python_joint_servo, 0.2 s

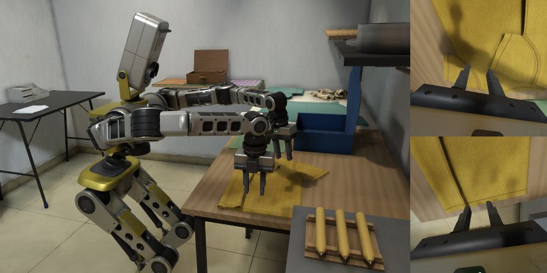R joints 112 31 -117 71 -67 82 -55, 544 -211 830, 1 0 -100, 100 0 1, 35. L joints 98 8 -93 51 90 -86 -77, 605 64 829, 18 0 -98, -86 49 -15, 38. Torso joints 220. Base. Camera 687 -1042 1307, -31 89 -34, 95 32 -4
right.servo_j([1.958, 0.538, -2.036, 1.246, -1.172, 1.439, -0.964])
right.gripper.move(0.035)
left.servo_j([1.705, 0.140, -1.618, 0.882, 1.577, -1.502, -1.341])
left.gripper.move(0.038)
torso.move(0.220)
base.move(0.000, 0.000, 0.000)

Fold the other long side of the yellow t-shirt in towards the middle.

right.servo_j([1.956, 0.537, -2.036, 1.241, -1.172, 1.440, -0.967])
left.servo_j([1.704, 0.138, -1.618, 0.876, 1.578, -1.503, -1.344])
base.move(0.041, 0.000, 0.000)
